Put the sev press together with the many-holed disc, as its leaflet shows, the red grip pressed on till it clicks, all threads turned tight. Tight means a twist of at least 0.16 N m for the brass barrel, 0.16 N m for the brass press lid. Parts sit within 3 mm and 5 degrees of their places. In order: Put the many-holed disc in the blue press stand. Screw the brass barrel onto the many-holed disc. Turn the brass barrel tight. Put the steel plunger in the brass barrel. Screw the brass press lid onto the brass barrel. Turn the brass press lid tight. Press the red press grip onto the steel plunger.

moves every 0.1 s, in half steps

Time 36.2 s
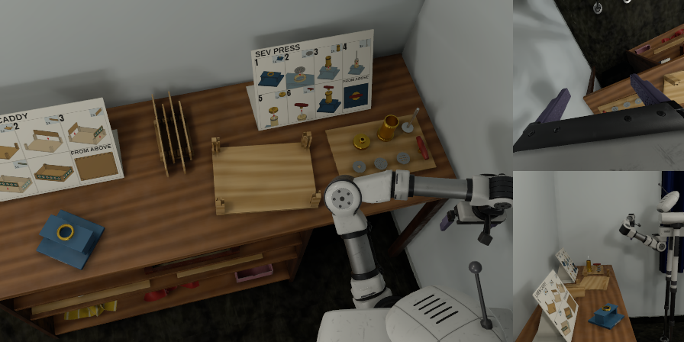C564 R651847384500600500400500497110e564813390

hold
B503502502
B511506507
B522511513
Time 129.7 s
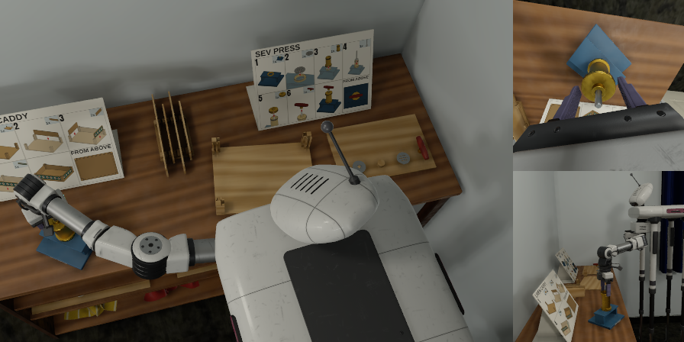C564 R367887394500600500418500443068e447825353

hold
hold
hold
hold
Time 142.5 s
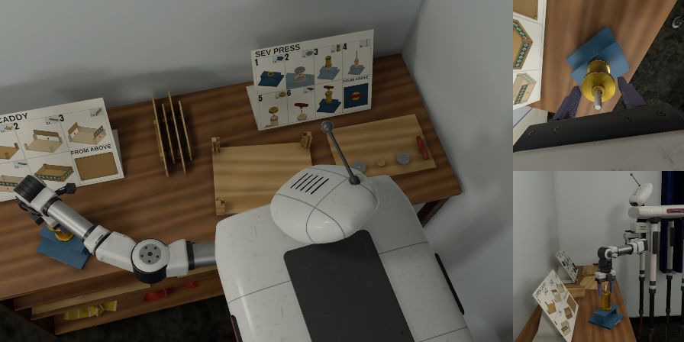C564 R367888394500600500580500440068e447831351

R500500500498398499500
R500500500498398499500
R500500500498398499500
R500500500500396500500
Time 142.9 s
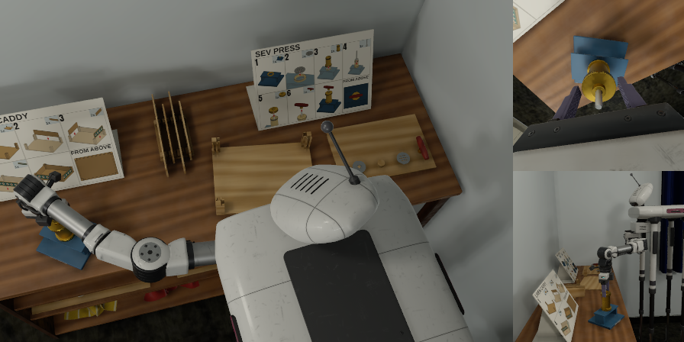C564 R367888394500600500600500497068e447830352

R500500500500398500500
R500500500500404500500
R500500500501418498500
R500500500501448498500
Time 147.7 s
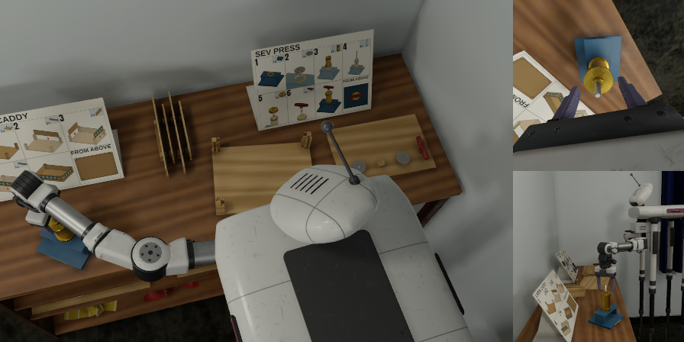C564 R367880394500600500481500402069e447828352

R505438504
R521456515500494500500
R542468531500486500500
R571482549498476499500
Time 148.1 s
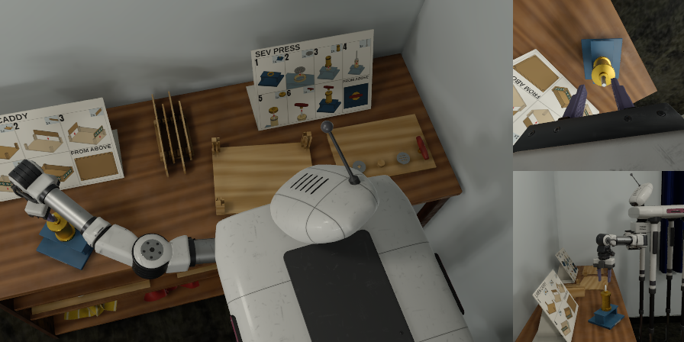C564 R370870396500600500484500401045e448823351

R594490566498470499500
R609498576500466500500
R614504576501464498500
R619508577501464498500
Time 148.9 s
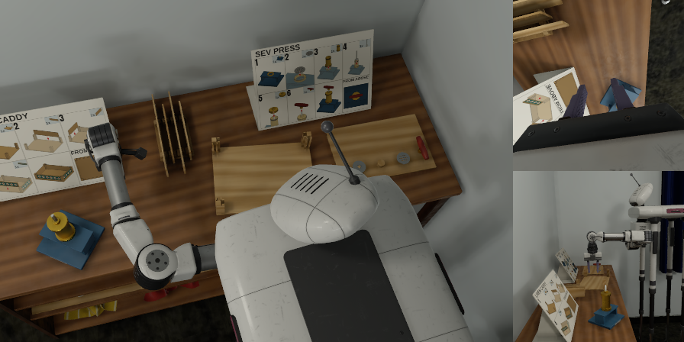C564 R414871426499600500531500405044e451817344

R621516568501466498500
R620516565500466497500
R620516562500466497500
R621518561500468500500
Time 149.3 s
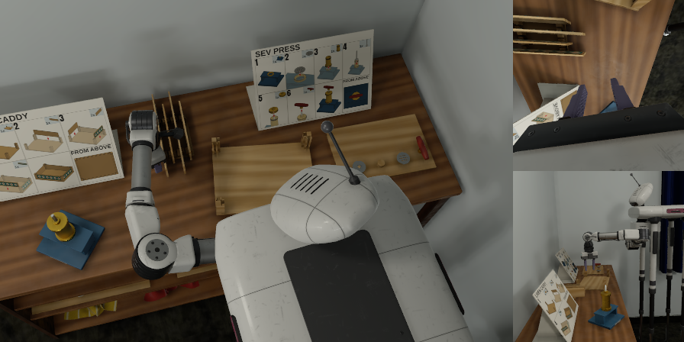C564 R438874439500600500552500415044e451814350

R621518558500468500500
R622518554501468498500
R622518554501468498500e489508566
R622520551501470498500e486522575
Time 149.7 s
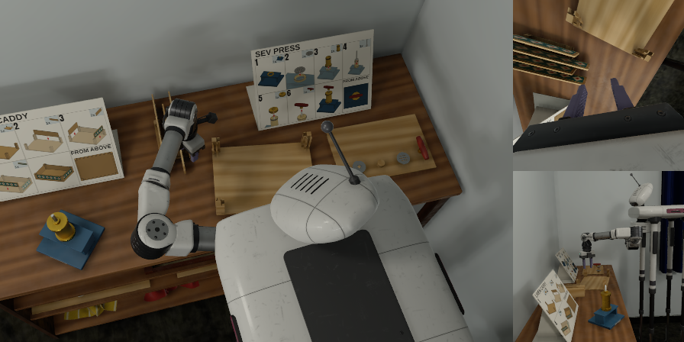C564 R463878450499600500570500428044e449811362

R622520551500470500500e490516583
R623520546500470500500e500496589
R624520545500470500500
R624520542501472498500
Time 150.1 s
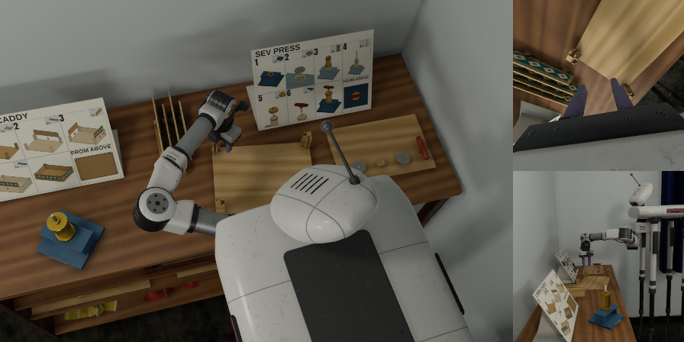C564 R488882460499600500583501444044e449812380

R625522541501472498500e520498603
R625520538500472500500e519524610
R627520536500472500500e527528614
R628522535501474498500
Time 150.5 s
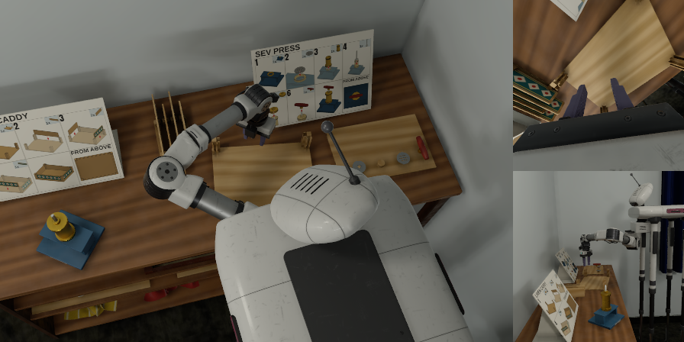C564 R513886468499600500592500461044e454814402

R626522533501474498500
R628522532500476500500
R627522529500476500500
R630522526500476500500
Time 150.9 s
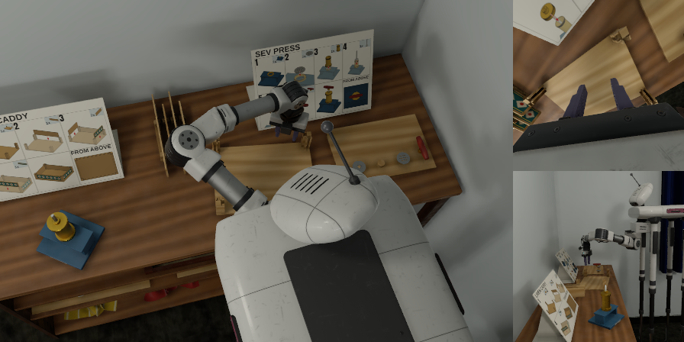C564 R535890474499600500597501475044e467814425

R630522523501476498500
R631522522501478498500
R629524520501478498500
R631524519500480500500
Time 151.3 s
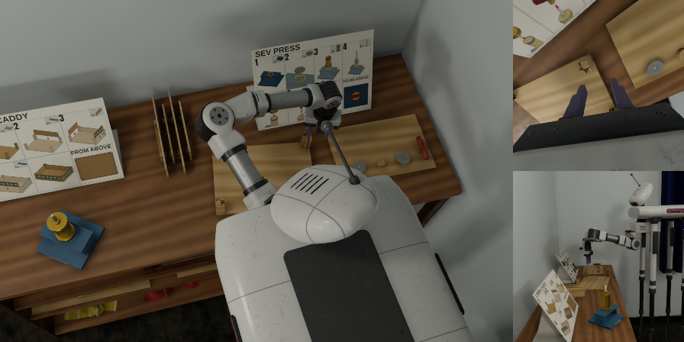C564 R565895479500600500600500493044e485816443

R632524517500480500500
R635524514501482498500
R634524511501482498500e612530550
R633524510501484498500
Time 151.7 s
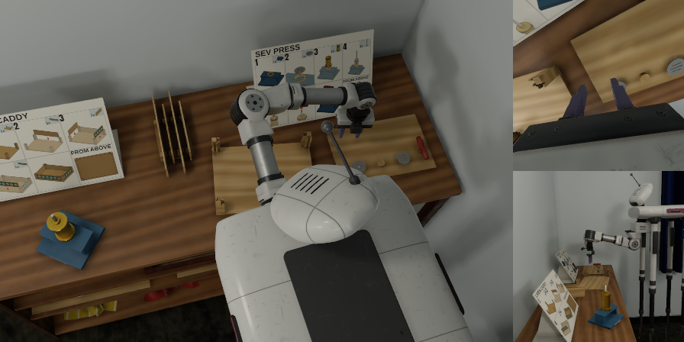C564 R591900482500600500600500506044e509820455

R633524507500484500500
R635524507500486500500
R638526504501488498500
R636526503501490498500
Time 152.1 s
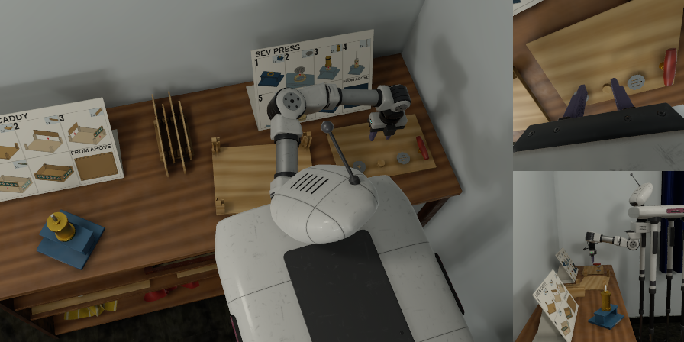C564 R619905484499600500599501516044e534827460

R635526501501490498500
R632524499500492500500
R623524497501494498500
R603520496501496498500
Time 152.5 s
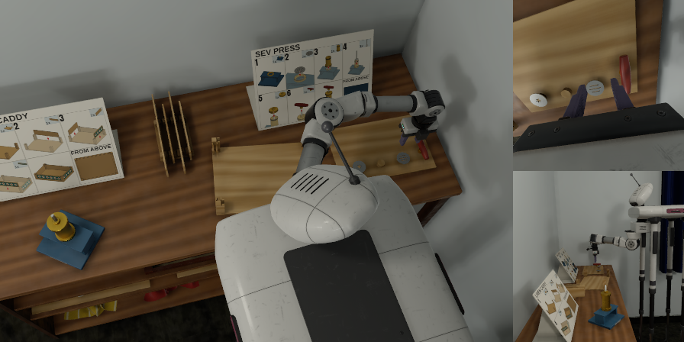C564 R642910483499600499598501522044e561834457

R581516497
R555512500
R533508502
R514504502
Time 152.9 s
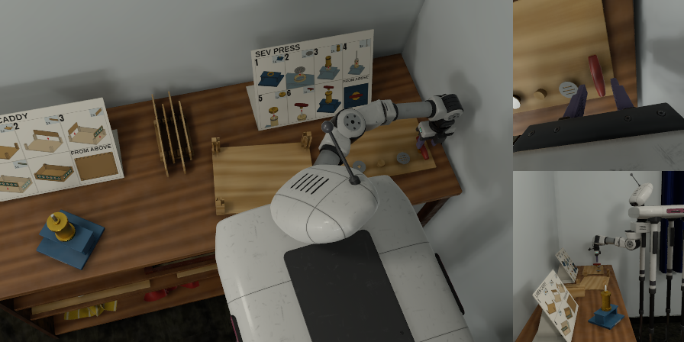C564 R658913483500600500597500523044e575838452

hold
hold
hold
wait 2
R495506503
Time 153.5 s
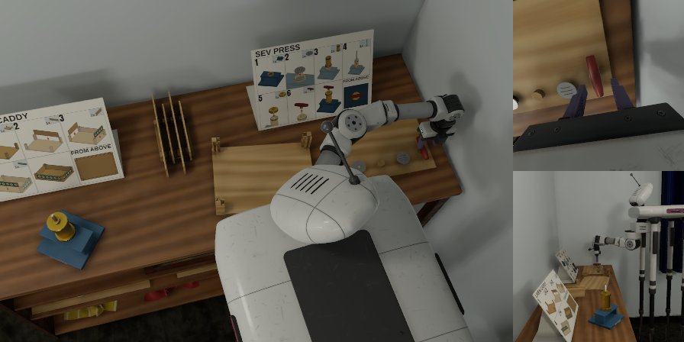C564 R658913483500600500597500523044e575839452

R492516506
R490534505
R495546503
R499542502
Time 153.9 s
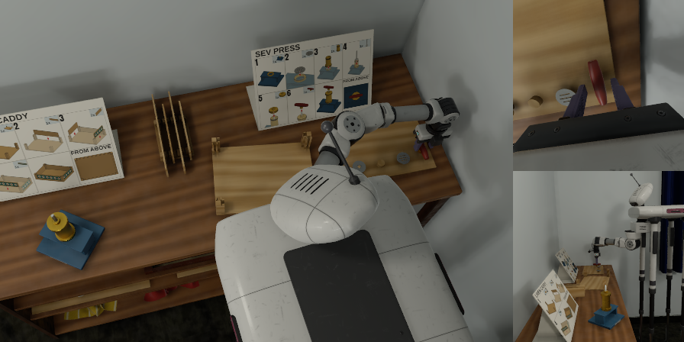C564 R657920484500600500597500523044e574841452

R500530500
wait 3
R500500500500500500460
R500500500500500500460
R500500500500500500460
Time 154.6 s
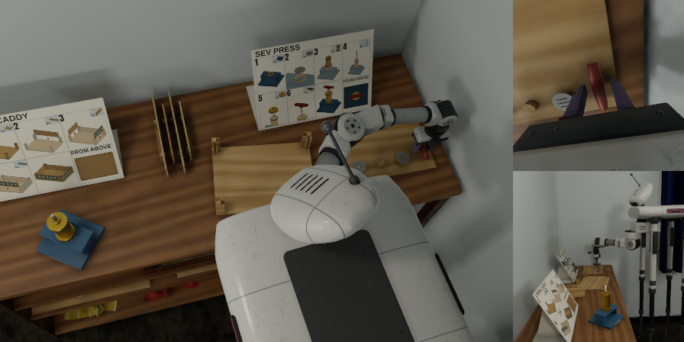C564 R657923484500600500597500523044e575843452

hold
hold
R500500500500500500469
hold
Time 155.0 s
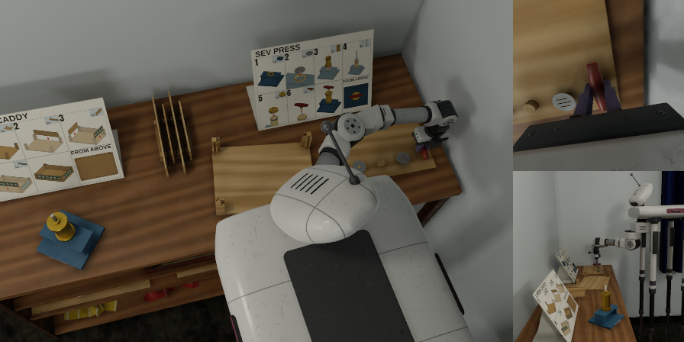C564 R657923484500600500597500523020e575843452

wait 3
R500490500
R500478500
R489466501
R473462501500498500500
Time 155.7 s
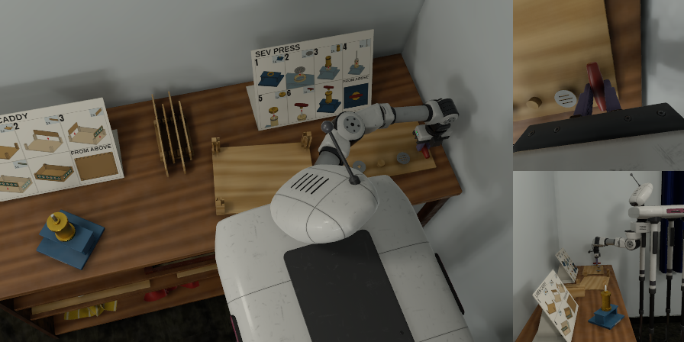C564 R656919484500600500597500523020e574841452

R442458503500494500500
R414458503499492502500
R385456505499490502500
R371458504499488502500
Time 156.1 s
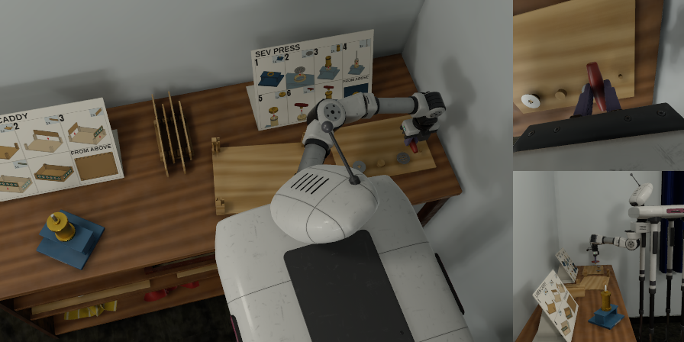C564 R641911484500600501596500527020e557833458

R364462500500488500500
R362464499499488502500
R362466496497488500500
R363466494497488500500
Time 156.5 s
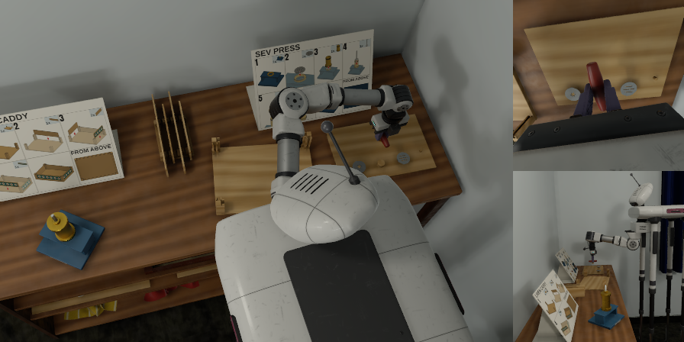C564 R614904484500600500593500535020e529824460

R365468493499488502500
R363470492499488502500
R364472490499488502500
R364472487500488500500
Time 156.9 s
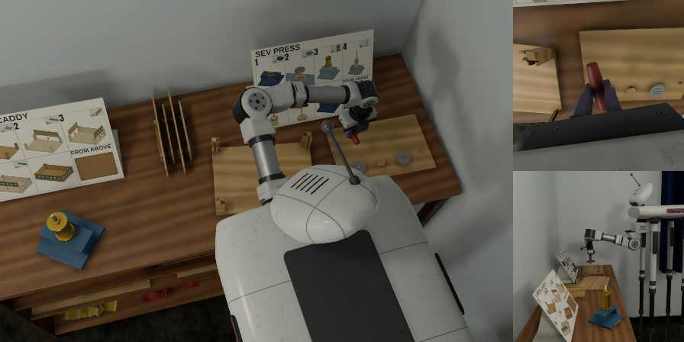C564 R587897482500600500590500543020e504817453

R367472484500488500500
R366472481500488500500
R368472480499488502500e393492422
R366472479499486502500e392514417
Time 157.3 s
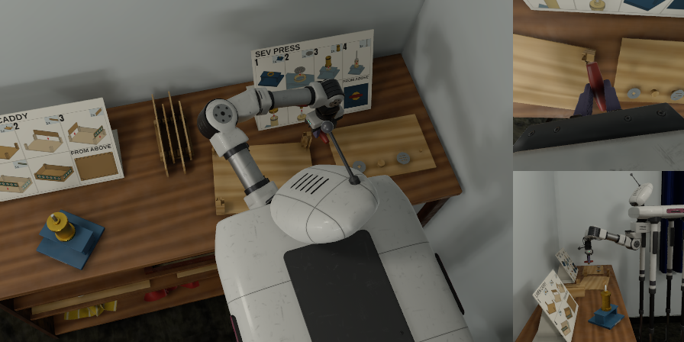C564 R560892479500600501586499551020e482812439

R368474477499486502500e400516410
R369476476499488502500
R370476474499488502500
R370476471500488500500
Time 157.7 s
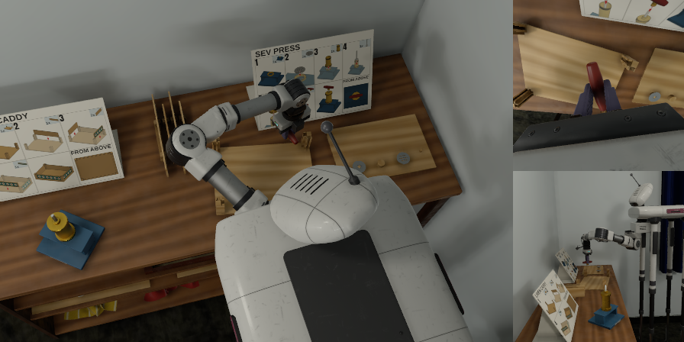C564 R534887474500600500581500558020e464813420

R370476468500488500500
R372476465500488500500
R373476464499488502500
R373476464499488502500
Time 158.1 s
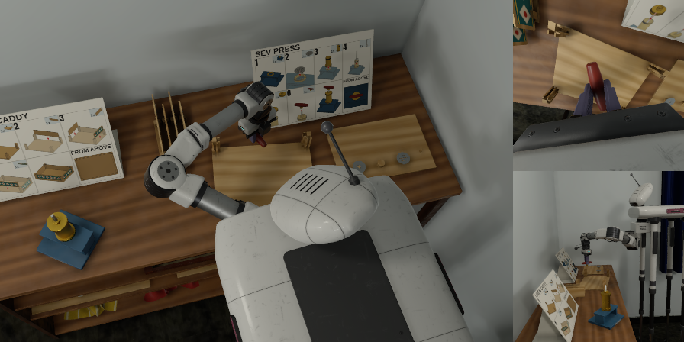C564 R508882467500600500576500565020e453811396

R373478461499488502500
R375478459500486500500e481508395
R376480455500486500500
R376478455500488500500
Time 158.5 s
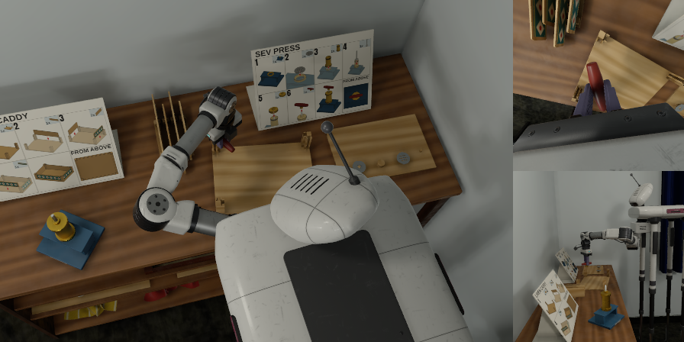C564 R483877458500600500570499571020e449812375

R375478452499488502500
R377480451499488502500
R378480446500488500500
R378480446500488500500
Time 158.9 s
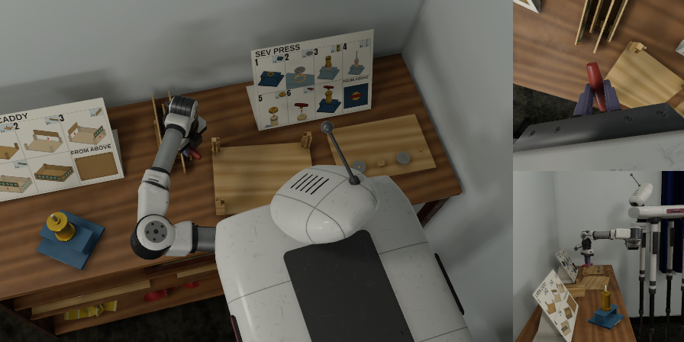C564 R458873448500600500564500577020e449813359

R377480444500488500500
R379482442499488502500
R379482439499488502500
R380484438499488502500
